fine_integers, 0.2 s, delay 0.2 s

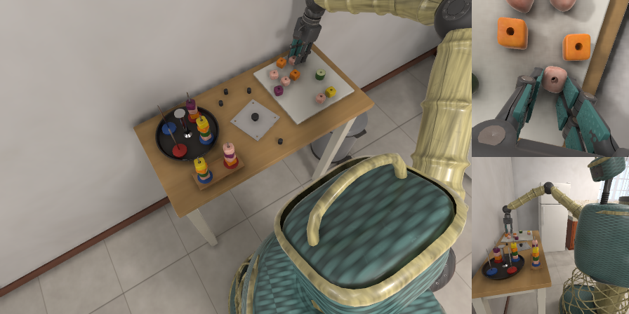R 865 -208 39, -8 20 -98, 94 35 0, 30. Base. Camera 50 148 905, 44 -3 -90, -19 -98 -6
86477,-20819,3868,-16870,-24254,-1791,3023,0,0,0

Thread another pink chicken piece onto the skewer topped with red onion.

86311,-20293,6497,-16874,-24255,-1789,2777,0,0,-3
